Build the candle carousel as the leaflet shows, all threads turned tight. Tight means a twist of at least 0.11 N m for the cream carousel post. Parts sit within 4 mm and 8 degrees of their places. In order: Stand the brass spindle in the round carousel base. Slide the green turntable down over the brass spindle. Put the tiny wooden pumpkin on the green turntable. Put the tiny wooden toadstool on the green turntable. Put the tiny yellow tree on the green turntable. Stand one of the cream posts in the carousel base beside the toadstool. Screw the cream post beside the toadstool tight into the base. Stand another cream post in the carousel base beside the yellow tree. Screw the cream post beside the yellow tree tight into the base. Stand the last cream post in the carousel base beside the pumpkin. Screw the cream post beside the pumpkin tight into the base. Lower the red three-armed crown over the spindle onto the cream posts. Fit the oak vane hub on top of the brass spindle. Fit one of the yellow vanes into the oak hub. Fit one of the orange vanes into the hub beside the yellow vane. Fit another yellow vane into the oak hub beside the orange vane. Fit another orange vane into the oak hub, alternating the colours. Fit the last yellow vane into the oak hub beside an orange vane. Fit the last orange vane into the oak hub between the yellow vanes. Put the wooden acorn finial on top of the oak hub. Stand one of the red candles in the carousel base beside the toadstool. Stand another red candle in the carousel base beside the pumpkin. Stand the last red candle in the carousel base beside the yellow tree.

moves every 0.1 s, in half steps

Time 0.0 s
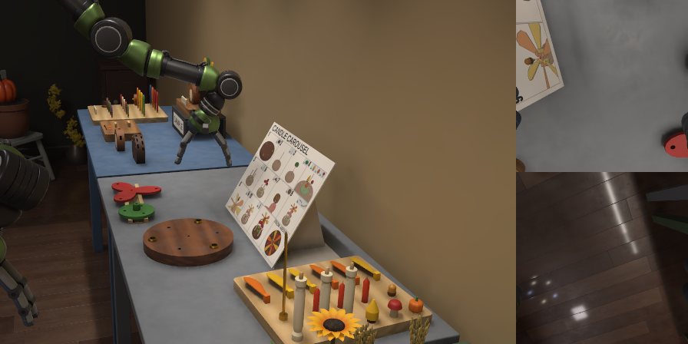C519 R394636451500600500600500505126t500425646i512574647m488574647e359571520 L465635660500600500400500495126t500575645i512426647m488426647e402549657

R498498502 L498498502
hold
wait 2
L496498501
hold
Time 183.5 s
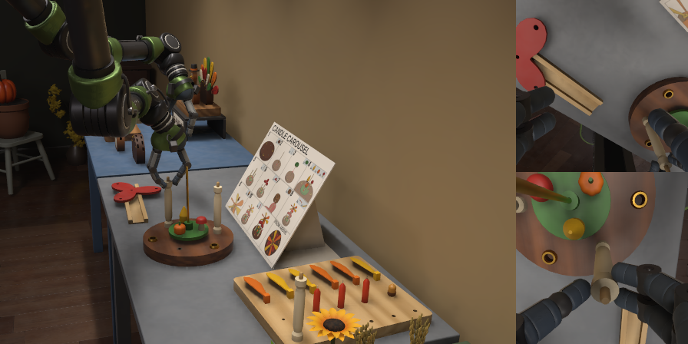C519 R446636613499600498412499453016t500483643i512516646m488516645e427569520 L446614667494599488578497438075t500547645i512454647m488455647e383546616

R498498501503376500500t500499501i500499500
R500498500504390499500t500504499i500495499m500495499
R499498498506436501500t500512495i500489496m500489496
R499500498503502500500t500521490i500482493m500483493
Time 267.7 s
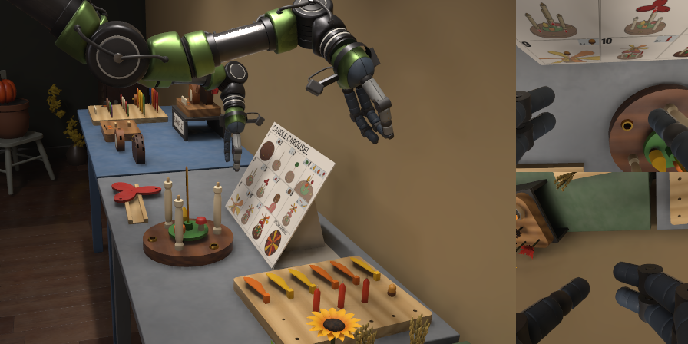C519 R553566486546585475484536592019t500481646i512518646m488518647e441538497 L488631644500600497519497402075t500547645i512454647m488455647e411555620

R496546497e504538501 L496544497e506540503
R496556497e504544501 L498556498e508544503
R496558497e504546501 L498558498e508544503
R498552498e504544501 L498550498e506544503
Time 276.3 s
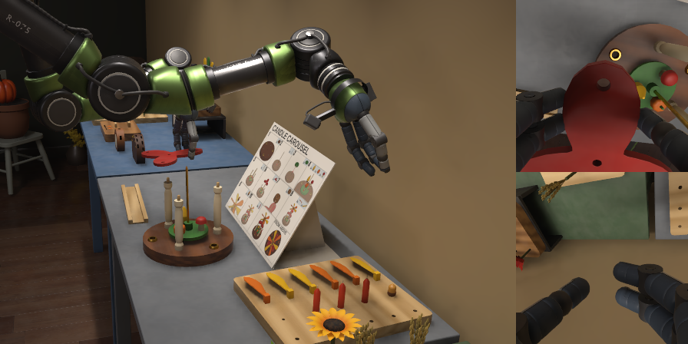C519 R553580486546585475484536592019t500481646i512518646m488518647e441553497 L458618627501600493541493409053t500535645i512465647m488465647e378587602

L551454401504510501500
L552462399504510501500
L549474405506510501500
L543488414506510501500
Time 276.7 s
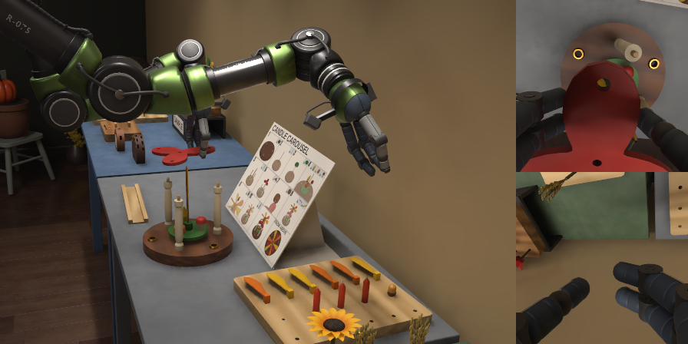C519 R553580486546585475484536592019t500481646i512518646m488518647e441553497 L467613610500600497535497406053t500535645i512465647m488465647e383586600

L534502431506508501500
L525514449506506501500
L513514470
hold
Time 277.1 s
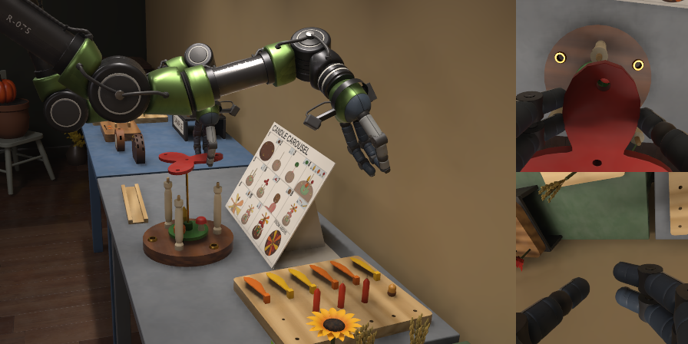C519 R553580486546585475484535592019t500481646i512518646m488518647e441553497 L472615602499600500532501405053t500535645i512465647m488465647e386585598

hold
hold
hold
hold
L498500500500500502500
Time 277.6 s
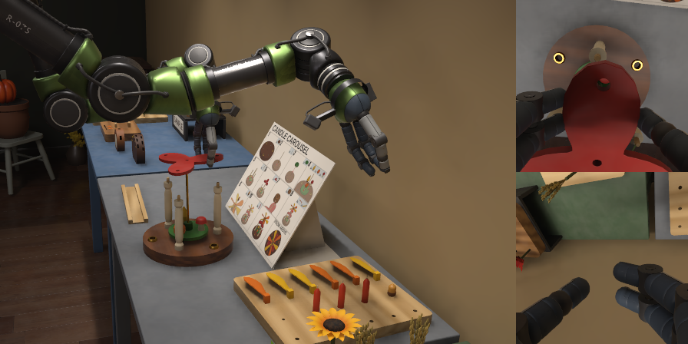C519 R553580486546585475484535592019t500481646i512518646m488518647e441553497 L472615602499600500532500405053t500535645i512465647m488465647e386585597

L498502502499502508500
L498506502498504512500
L500508502498504510500
L498510500499502508500
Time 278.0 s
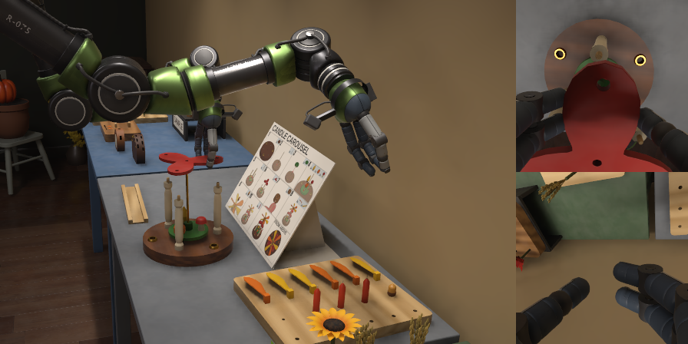C519 R553580486546585475484535592019t500481646i512518646m488518647e441553497 L472616602494600499530501405053t500535645i512465647m488465647e389585598

L498510500
L496510497
L498510498
L498512500
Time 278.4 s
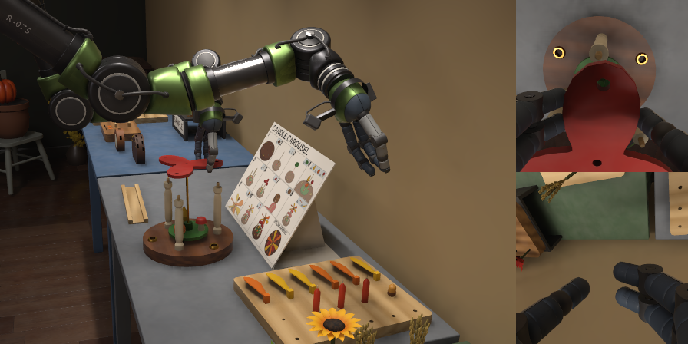C519 R553580486546585475484535592019t500481646i512518646m488518647e441553497 L471618602492600499530501405053t500535645i512465647m488465647e389585598

L498512500
L498512502
L500510502
L499510504
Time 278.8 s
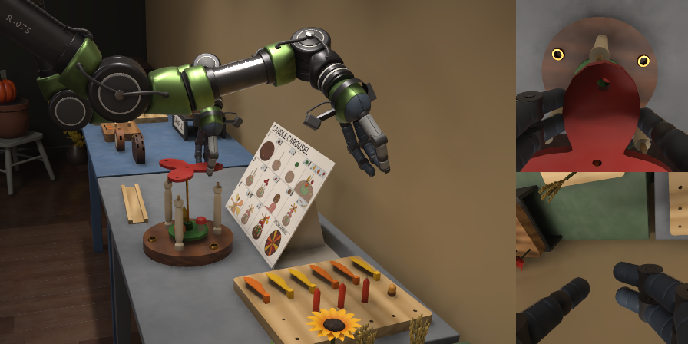C519 R553580486546585475484535592019t500481646i512518646m488518647e441553497 L472621602492600499530501405053t500535645i512465647m488465647e389585598

L499510504
L499510504
L499510504
L499510504
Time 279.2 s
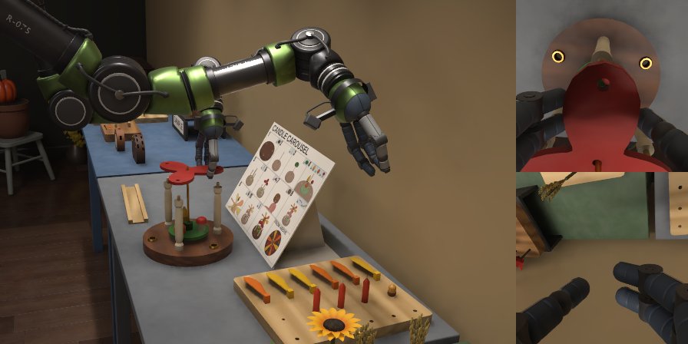C519 R553580486546585475484535592019t500481646i512518646m488518647e441553497 L472623603492600499530501405053t500535645i512465647m488465647e389585598

L499510504
L500510502
L498510500
L498512500
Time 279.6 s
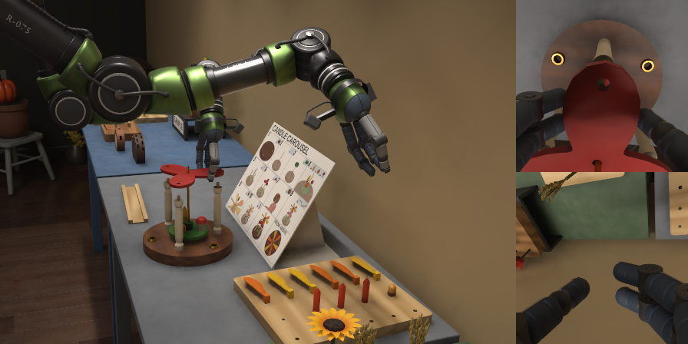C519 R553580486546585475484535592019t500481646i512518646m488518647e441553497 L472625604492600499530501405053t500535645i512465647m488465647e389585598

L498512500
L498512500
L498510500
L498510498
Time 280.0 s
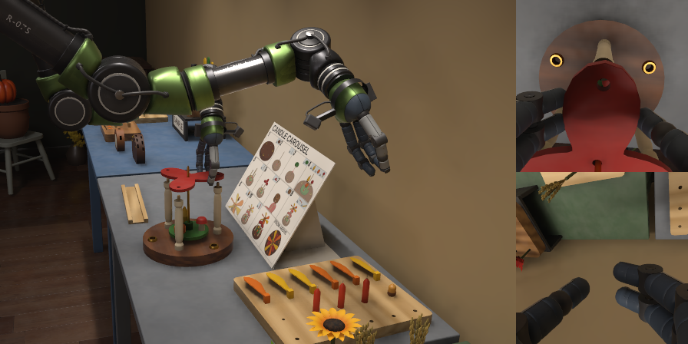C519 R553580486546585475484535592019t500481646i512518646m488518647e441553497 L472628604492600499530501405053t500535645i512465647m488465647e388585598

L498510498
L498512498
L498512500
L496512499
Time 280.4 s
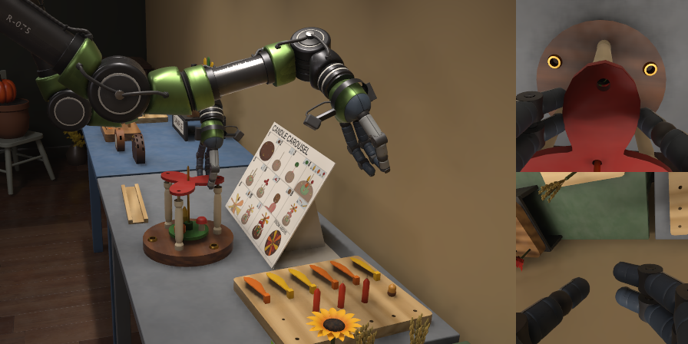C519 R553580486546585475484535592019t500481646i512518646m488518647e441553497 L472630604492600499530501405053t500535645i512465647m488465647e388585598

L496512499
L498510500
L498510500
L498510500
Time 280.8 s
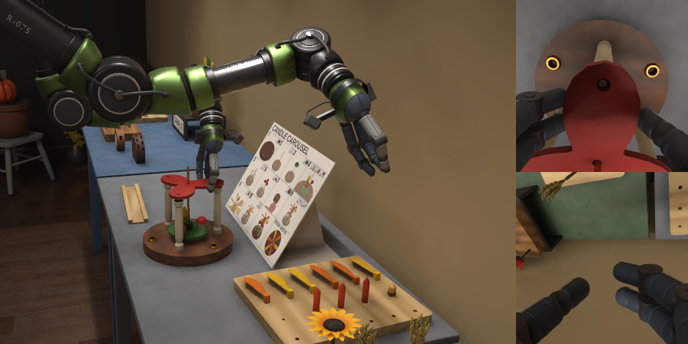C519 R553580486546585475484535592019t500481646i512518646m488518647e441553497 L472632604492600499530501405053t500535645i512465647m488465647e388585598

L498512500
L498510498
hold
hold
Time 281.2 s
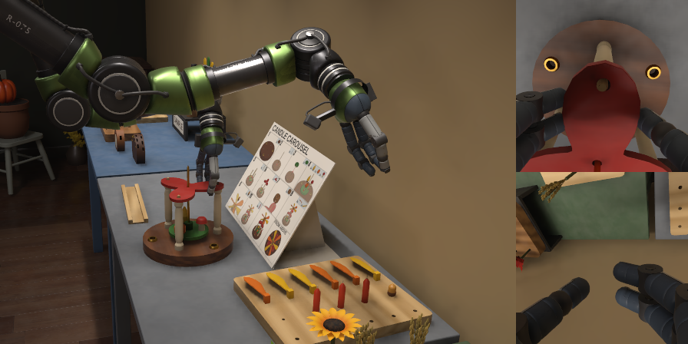C519 R553580486546585475484535592019t500481646i512518646m488518647e441553497 L472634604492600499530501405053t500535645i512465647m488465646e388585598

L498498500
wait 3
Lt500488498i500511498m500511498
Lt500496500i500504500m500504500
Lt500501500i500499500m500499500
Lt500502500i500498500m500498500
Lt500503500i500497500m500497500
Lt500504500i500496500m500496500
